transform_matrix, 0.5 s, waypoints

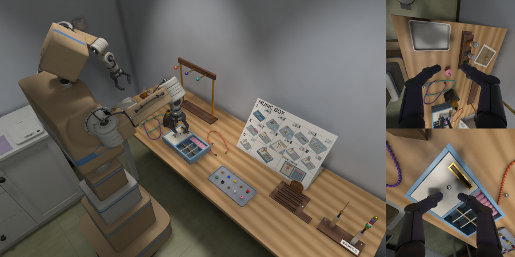R 442 -166 73, 5 -3 -100, 66 -75 5, 29, tips 0 -24 146, 0 22 147. L 416 302 191, 32 1 -95, 94 9 32, 40, tips 0 29 146, 0 -28 146. Base. Camera -205 -981 1069, 49 54 -69, 71 -70 -4
right matrix: 0.752 0.657 0.048 0.442 0.659 -0.752 -0.028 -0.166 0.017 0.052 -0.998 0.073; gripper: 0.029; thumb: 0.000 -0.024 0.146; index: 0.000 0.022 0.147
left matrix: -0.090 0.941 0.325 0.416 0.996 0.092 0.011 0.302 -0.019 0.325 -0.946 0.191; gripper: 0.040; thumb: 0.000 0.029 0.146; index: 0.000 -0.028 0.146
base: 0.000 0.000 0.000

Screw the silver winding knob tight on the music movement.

right matrix: 0.642 0.766 0.018 0.430 0.766 -0.642 -0.006 -0.182 0.007 0.018 -1.000 0.072; gripper: 0.027; thumb: 0.000 -0.022 0.146; index: 0.000 0.023 0.147
left gripper: 0.039; thumb: 0.000 0.028 0.146
